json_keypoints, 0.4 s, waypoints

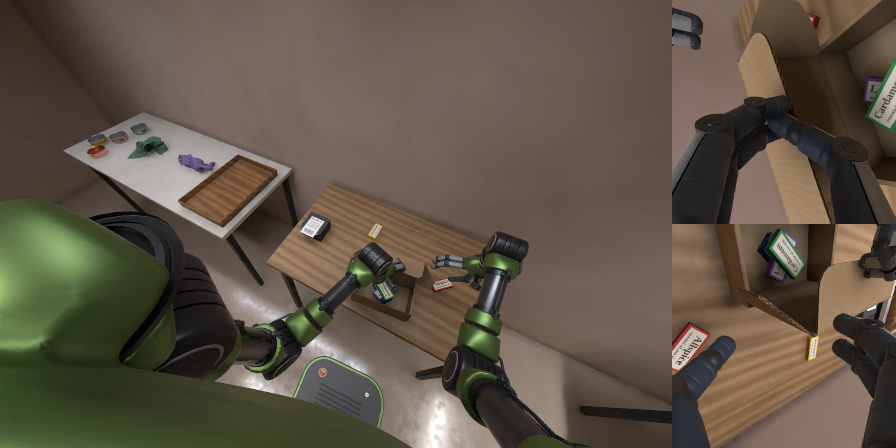R 573 -200 254, -1 62 -79, 0 79 62, 82, tips 0 -51 146, 12 48 147, -12 49 147. L 524 -45 242, 60 -51 -61, -47 39 -79, 0, tips 0 -5 139, 12 -4 145, -12 -3 145. Base. Camera 103 27 1006, 55 23 -80, 38 -92 0
{"right": {"points": [573.5, -273.7, 348.2, 572.9, -239.8, 222.3, 572.4, -159.4, 285.3], "thumb": [0.0, -50.6, 145.6], "index": [11.5, 48.4, 146.9], "middle": [-11.5, 48.8, 146.7]}, "left": {"points": [452.1, 15.7, 315.9, 519.7, -41.6, 234.3, 529.1, -49.4, 250.1], "thumb": [0.0, -4.6, 139.0], "index": [11.5, -3.9, 145.2], "middle": [-11.5, -2.6, 144.8]}, "base": [0.0, 0.0, 0.000]}

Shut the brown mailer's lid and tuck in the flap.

{"right": {"points": [572.2, -273.3, 348.9, 571.5, -239.7, 222.8, 571.1, -158.9, 286.1], "thumb": [0.0, -50.9, 145.7], "index": [11.5, 48.8, 146.9], "middle": [-11.5, 48.3, 146.7]}, "left": {"points": [453.1, 15.8, 304.4, 520.7, -41.0, 222.6, 530.1, -49.0, 238.3], "thumb": [0.0, 4.9, 144.2], "index": [11.5, -6.4, 146.6], "middle": [-11.5, -5.3, 146.8]}, "base": [-0.1, 0.1, 0.000]}
